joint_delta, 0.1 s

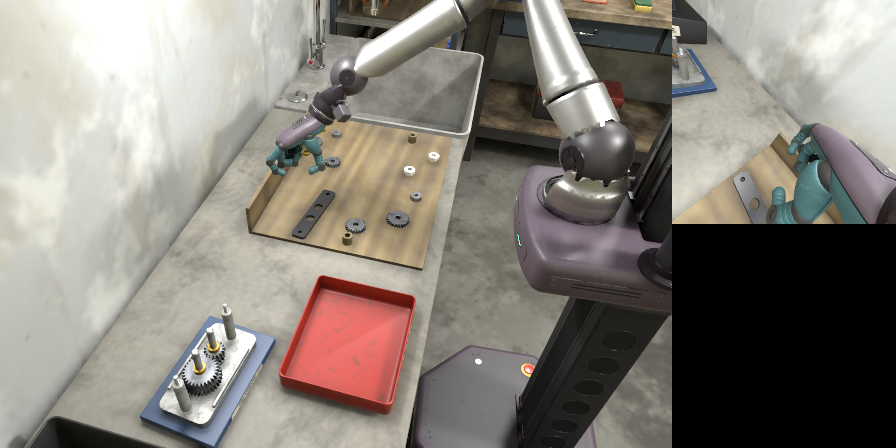R joints 53 53 52 95 -24 22 -19, 604 -55 1004, -6 16 -98, 95 32 0, 30, tips 16 16 107, 16 78 108, 6 43 74, -10 40 66, -22 39 59. Torso joints 771. Base. Camera 357 810 1697, 13 -72 -68, -98 -20 1

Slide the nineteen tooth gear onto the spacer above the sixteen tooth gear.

R573550519469494534429501t500500500i500500500m500500500r500500500l500500500 B500500500
